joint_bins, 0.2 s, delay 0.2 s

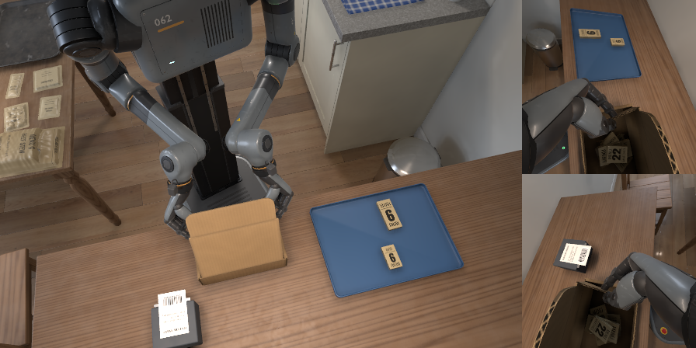R joints -35 5 -30 117 -38 -65 157, 383 -207 167, 75 22 -62, -24 -79 -57, 0, tips 13 37 123, 24 52 125, 6 45 64, -14 42 56. L joints -6 13 -52 105 -23 -71 154, 447 6 168, 51 -59 -63, -22 -79 57, 0, tips 15 -35 123, 24 -50 124, 6 -45 64, -14 -43 56. Torso joints 880. Base. Camera 786 -188 1147, -43 21 -88, 48 87 -3

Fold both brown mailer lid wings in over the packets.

125 131 129 123 125 136 132 1 128 128 128 128 128 128 128 128 128 128 128 128 121 127 132 125 123 137 124 0 128 128 128 128 128 128 128 128 128 128 128 128 128 128 128 128
